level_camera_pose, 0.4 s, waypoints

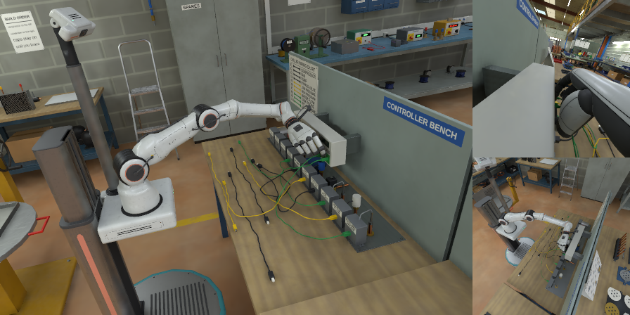R 304 720 1276, 46 84 -30, 4 -36 -93, 0, tips 19 54 153, 28 82 157, 9 64 89, -15 62 79, -32 60 72. Base. Camera 912, -5 47 88, 99 11 0
R576680569546584470504464407000t500500500i500500500m500500500r500500500l500500500 B500500500

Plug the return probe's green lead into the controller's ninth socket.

R577680569546584470504465407000t508519491i501480488r501501499l501500500
